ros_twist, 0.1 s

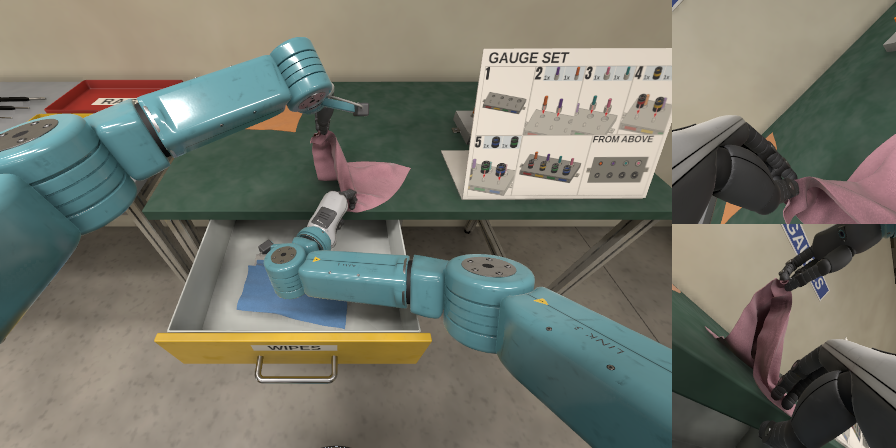R 605 -18 851, 61 -35 -71, 61 -36 71, 24, tips 15 25 124, 21 64 126, 4 64 126. L 709 24 993, 25 -1 -97, -97 5 -25, 0, tips 15 -45 122, 18 -56 125, 3 -52 122. Base. Head 0 49. Camera 165 0 1311, 66 0 -75, 0 -100 0

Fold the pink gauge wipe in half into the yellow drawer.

right_twist: {linear: {x: 0.000, y: 0.000, z: 0.000}, angular: {x: 0.00, y: 0.00, z: 0.00}}
right_gripper: {position: 0.019}
right_thumb: {thumb_x: 0.000, thumb_y: 0.000, thumb_z: 0.000}
right_index: {index_x: 0.000, index_y: 0.000, index_z: 0.000}
right_middle: {middle_x: 0.000, middle_y: 0.000, middle_z: 0.000}
left_twist: {linear: {x: 0.000, y: 0.000, z: 0.000}, angular: {x: 0.00, y: 0.00, z: 0.00}}
left_gripper: {position: 0.000}
left_thumb: {thumb_x: 0.000, thumb_y: 0.000, thumb_z: 0.000}
left_index: {index_x: 0.000, index_y: 0.000, index_z: 0.000}
left_middle: {middle_x: 0.000, middle_y: 0.000, middle_z: 0.000}
cmd_vel: {linear: {x: 0.000, y: 0.000}, angular: {z: 0.00}}
head: {pan: 0.00, tilt: 0.00}
